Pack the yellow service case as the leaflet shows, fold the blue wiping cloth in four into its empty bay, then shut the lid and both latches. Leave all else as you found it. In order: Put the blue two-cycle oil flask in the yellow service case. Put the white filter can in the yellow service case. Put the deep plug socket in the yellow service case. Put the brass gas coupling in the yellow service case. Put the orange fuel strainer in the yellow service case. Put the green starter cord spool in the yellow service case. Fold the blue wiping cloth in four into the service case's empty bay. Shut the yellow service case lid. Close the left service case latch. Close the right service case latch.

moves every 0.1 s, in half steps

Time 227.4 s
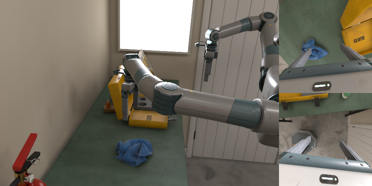C523 R612636634500600500535500594128e694548645 L493651533500600500535500594128e528595456

R501498497 L501498497
R501496497 L501496497
R501490497e494492501 L501490497e500494504
R501480497e494482501 L501480497e500484504
R503468496e494470501 L504468498e500472504
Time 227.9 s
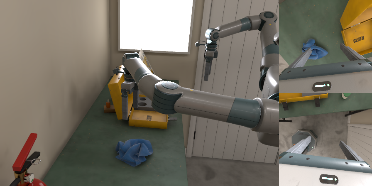C523 R612634634500600500535500594128e694547645 L492650533500600500535500594128e528594457

R503458496e494458501 L504458498e500462504
R503448496e494450501 L503448496e500452504
R501438497e496444500 L501440497e500446504
R501430497e496440497 L501432497e501440506
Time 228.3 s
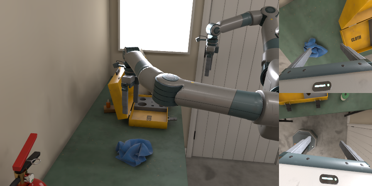C523 R612626634500600500535500594128e694540645 L493642533500600500535500594128e528587457

R501432497e495440498 L501434497e501442506
R501434497e495440498 L501434497e501442506
R502442499e494444501 L501442497e500448504
R502444499e494444501 L501444497e500448504
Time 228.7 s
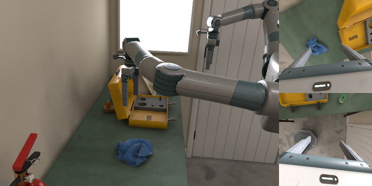C523 R612616634500600500535500594128e694530644 L492631533500600500534500594128e528577457

R502444499e494444501 L503444496e500448504
R503444496e494444501 L504446498e500448504
R503442496e494444501 L503442496e500446504
R503444496e492444502 L501444497e500446504
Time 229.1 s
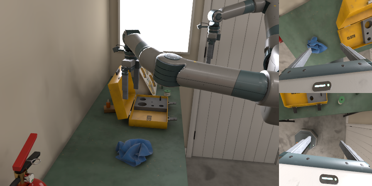C523 R612607634500600500535500594128e695522644 L493623533500600500535500594128e528569457

R501440497e492442502 L501440497e500444504
R501438497e492440502 L501440497e501444506
R501440497e492440502 L501440497e500444504
R503440496e494440501 L503440496e500444504
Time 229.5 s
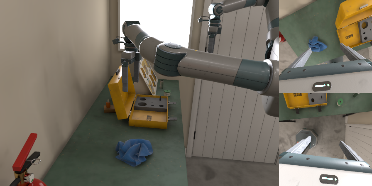C523 R612598634500600500535500594128e694512644 L492613533500600500535500594128e528559457

R503438496e494440501 L503438496e500442504
R503436496e493440499 L503438496e501442506
R501440497e493442499 L501440497e501444506
R501444497e491444500 L501444497e501448506
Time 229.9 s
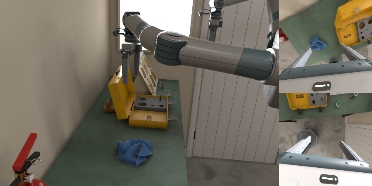C523 R612588634500600500535500594128e695503644 L493604533500600500535500594128e528550457

R501444497e492446502 L501444497e501448506
R501444497e492444502 L501444497e500448504
R503442496e492444502 L503444496e500446504
R503442496e494442501 L503442496e500446504
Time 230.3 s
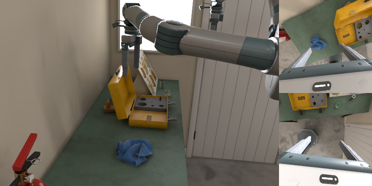C523 R612579634500600500535500594128e694494644 L492595533500600500535500594128e528541457

R503444496e492444502 L503444496e500446504
R503442496e492442502 L503442496e501446506
R501440497e492440502 L501440497e501444506
R501438497e494438501 L501438497e501442506
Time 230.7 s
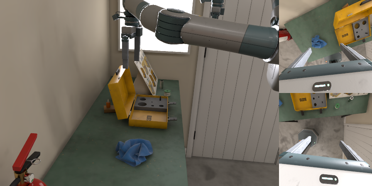C523 R612570634500600500535500594128e695485644 L492586533500600500535500594128e528532457

R501440497e492440502 L501442497e501444506
R503448496e490444503 L503448496e500448504
R503456496e491450505 L503458496e500456504
R503468496e490462503 L503468496e500468504
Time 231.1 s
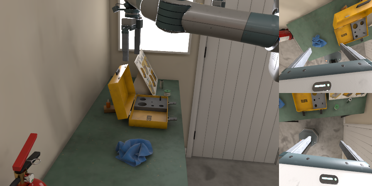C523 R612562634500600500535500594128e694476645 L493578533500600500535500594128e528523456

hold
hold
L501494497
hold
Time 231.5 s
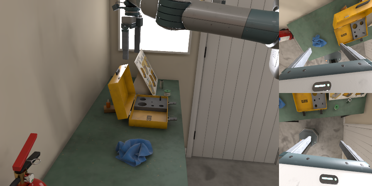C523 R612561634500600500535500594128e694473645 L492577533500600500535500594128e527521456

hold
hold
hold
B501499500
B505495503
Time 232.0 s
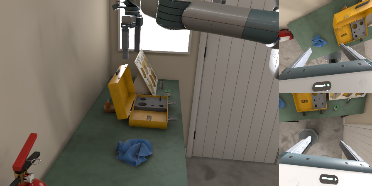C523 R612561634500600500535500594128e694473645 L492577534500600500535500594128e527521457

R501496497 B512487507
B520479513
B527471517
B534464521
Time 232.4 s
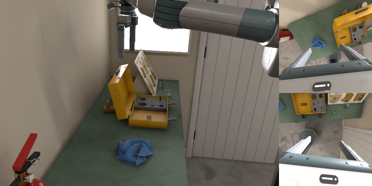C523 R601561643500600500531500595128e684473655 L486577538500600500531500595128e525521462

B540457524
B544454527
B546452528
B547452529
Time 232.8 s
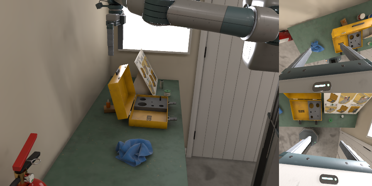C523 R578561663500600500523500597128e662473680 L472577549500600500523500597128e517521475

B546452529
B544454527
B540458525
B535463522
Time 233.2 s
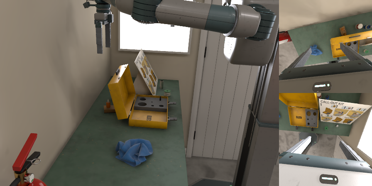C523 R554561679500600500516500599128e636473703 L457577557500600499515500599128e508521487

B529470518
B522477513
B514485508
hold
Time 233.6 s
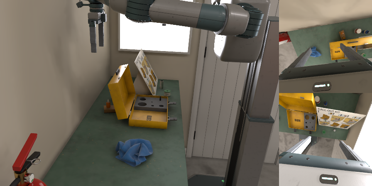C523 R543561686501600500512500599128e622473714 L450577561500600500512500599128e503521492

hold
hold
hold
hold
